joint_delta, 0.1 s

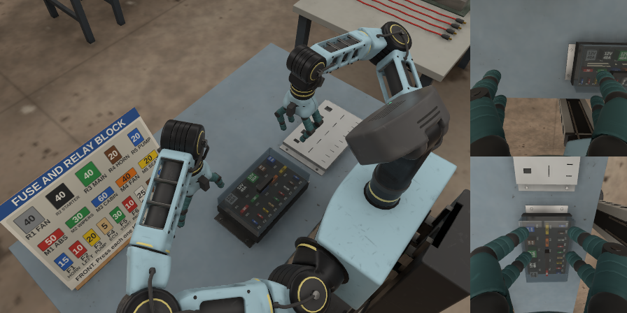R joints 106 49 -77 125 -65 104 80, 334 -140 227, -3 0 -100, -100 -1 3, 46, tips 19 -31 131, 19 31 131, -19 31 131, -19 -31 131. L joints 122 57 -93 117 -64 103 -27, 379 202 254, 0 0 -100, 0 -100 0, 112, tips 19 66 131, 19 -66 131, -19 -66 131, -19 66 131. Torso joints 696. Base. Camera 19 456 1026, 39 -43 -82, -75 -66 -2

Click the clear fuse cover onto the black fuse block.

done
